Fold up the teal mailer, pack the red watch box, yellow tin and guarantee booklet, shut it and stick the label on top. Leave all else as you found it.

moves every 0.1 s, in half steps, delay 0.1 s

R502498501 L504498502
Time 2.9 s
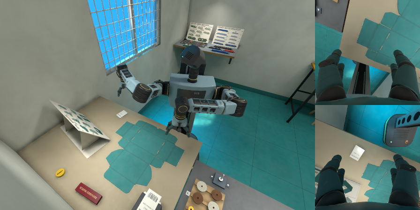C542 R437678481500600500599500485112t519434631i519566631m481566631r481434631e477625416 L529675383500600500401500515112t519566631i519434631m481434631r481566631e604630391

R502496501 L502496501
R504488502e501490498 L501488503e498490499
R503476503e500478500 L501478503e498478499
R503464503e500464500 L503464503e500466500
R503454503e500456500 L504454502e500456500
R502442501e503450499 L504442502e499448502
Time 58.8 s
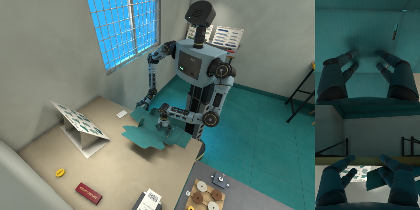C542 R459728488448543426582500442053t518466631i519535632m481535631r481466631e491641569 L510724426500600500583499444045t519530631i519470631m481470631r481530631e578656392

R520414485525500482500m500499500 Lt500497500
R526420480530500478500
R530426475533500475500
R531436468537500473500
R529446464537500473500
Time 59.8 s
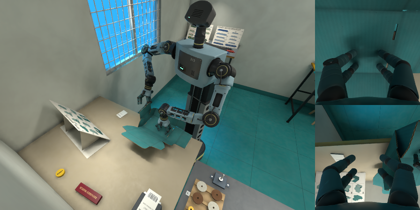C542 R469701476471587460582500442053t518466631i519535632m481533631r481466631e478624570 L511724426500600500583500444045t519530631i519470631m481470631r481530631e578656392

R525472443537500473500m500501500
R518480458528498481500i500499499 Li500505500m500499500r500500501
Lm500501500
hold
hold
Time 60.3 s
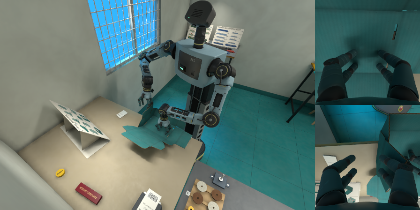C542 R473697468485597479582500443051t518466631i519533631m481535631r481466631e473634555 L510724426500600500583500444045t519530631i519470631m481469631r481530631e578656392

Ri500501500
R502500494501502498500
R510500475511502493500
R519498454518500487500i500502500e484528424
R524498437527500483500 Lt500496500
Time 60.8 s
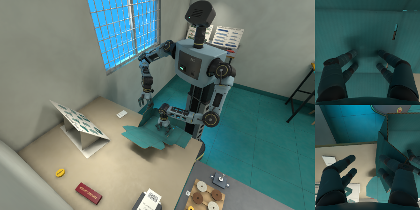C542 R474697466488598482582500442051t518466631i519533631m481535631r481466631e472636552 L510724426500600500583500444044t519530631i519470631m481470631r481530631e578656392

R528500436527500483500
R535508443522500485500
R536518455516500490500
R532532466509500495500i500502501 Li500505499
R521534481
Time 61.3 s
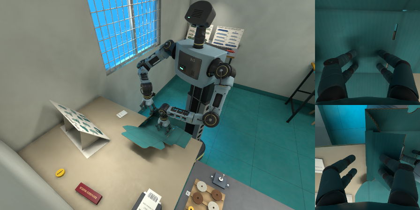C542 R481699454499600499582500442051t518466631i519533631m481534631r481466631e470642531 L510724426500600500583500444044t519530631i519470631m481470631r481530631e578656392

R498506499501500498500m500500501
R476470517
R459442529i500503500 Li500501500m500502500r500501500
R455428531t500501500i500499500m500498500r500502500
R474432513i500501500m500500499r500501500 Lt500498500i500499500
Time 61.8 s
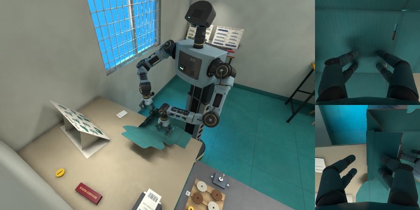C542 R478695455501600500582499442052t518466631i519534631m481534631r481466631e470642531 L511724426501600499583499444040t519529631i519474630m481469631r481529631e578656392

R502442491i500499500m500499500 Li500498501
R527466466t500504499i500494499m500493499r500506499 Li500497501m500503500r500501500
R541486451t500508499i500488498m500488498r500512498 L506508499i500496501
R549500442t500513498i500481496m500481496r500519496 L508488496
R550508443t500500501i500502501m500503501r500499501 L513460490502496501500i500495501r500502500
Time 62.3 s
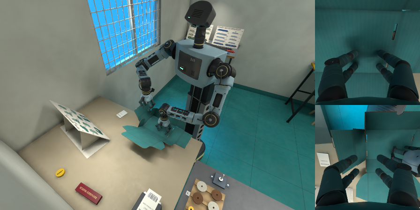C542 R480686451500600500582500442038t518472630i519526630m481525630r481474630e468639527 L511724426501600500583499444040t519529631i519473631m481469631r481529631e578656392

R547528453r500493502 L517426475508484499500t500501500m500501500r500501500
R541550464t500494501 L522408459517468498500t500502500i500499500m500499500
R531576476 L523418442527448496500t500502500
R524594486 L520438427535434492500
R513608493 L519458418537426489500t500501500
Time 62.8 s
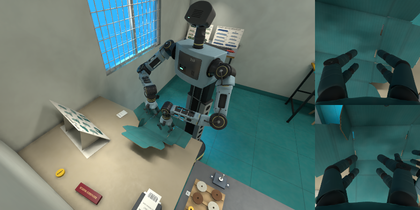C542 R489696441501600500582500442043t518470631i519530631m481530631r481471631e472644516 L515709418501599511593503464044t519529631i519470631m481471631r481531631e585653386

R507614498 L518470417540422486500
R502608501 L516478416540422486500
R502596504 L515484417541422487500
R502578504 L516486418542422490500
R499560504 L518488417542424490500
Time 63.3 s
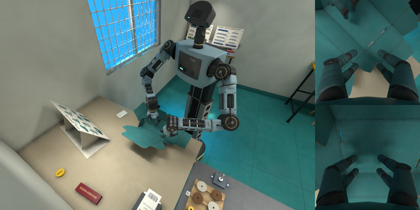C542 R490719441501600501582500442044t518470631i519530632m481530631r481470631e478650515 L518703400495591540597495522044t519530631i519470631m481470631r481531631e596650381

R500536503 L515490417543424494500
L514492419545426495500
L509498418548428495500
L504500418552430493500
Ri500501500m500501500 L501504422556434491500
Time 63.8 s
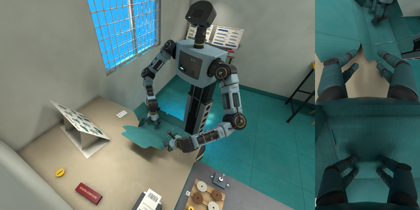C542 R490723441500600500582500442044t518470631i519529631m481529631r481470631e480652514 L520700382470574561570473567044t519530631i519470631m481470631r481531631e604649381

L499506425559438490500
L492510433561442487500
L482516445562448486500
L465522480557458486500
L452524513547470489500
